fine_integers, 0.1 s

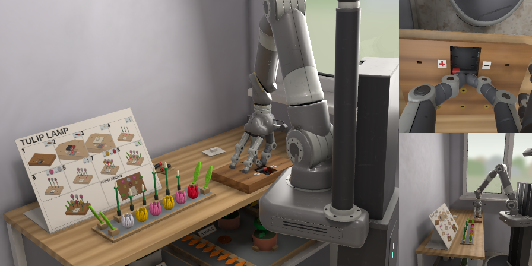R 331 -299 864, 3 5 -100, 35 94 6, 0, tips 0 -11 175, 30 111 168, 0 9 178, -30 110 168. Base. Camera -342 1381 1608, 45 -83 -33, -89 -46 -6
33082,-29934,86434,5507,30748,887,0,0,-1053,17532,3034,11053,16758,0,948,17798,-3034,11025,16759,0,0,0

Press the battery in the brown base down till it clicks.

33083,-29961,85483,5525,30739,893,58,0,-770,17413,3034,11106,16794,0,551,17625,-3034,11102,16735,-2,0,-2
